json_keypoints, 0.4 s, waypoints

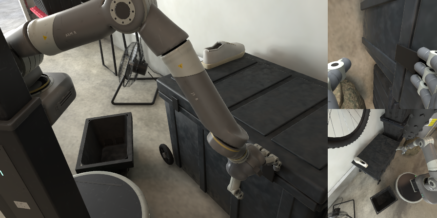R 76 -687 548, 33 -33 -89, 63 -62 46, 122, tips 0 -72 176, 30 73 177, 0 73 177, -30 72 178. Camera -567 -595 1273, 79 23 -57, 20 -97 -10
{"arm": {"points": [37.3, -647.9, 654.5, 31.2, -642.7, 515.2, 121.5, -731.3, 580.8], "thumb": [0.0, -72.4, 175.9], "index": [30.3, 72.7, 177.3], "middle": [0.0, 73.3, 177.4], "ring": [-30.3, 71.6, 177.7]}}

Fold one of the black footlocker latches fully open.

{"arm": {"points": [32.0, -640.3, 648.4, 26.2, -634.8, 512.3, 109.2, -717.9, 567.0], "thumb": [0.0, -72.3, 175.9], "index": [30.3, 66.7, 178.9], "middle": [0.0, 66.7, 179.7], "ring": [-30.3, 69.0, 178.2]}}
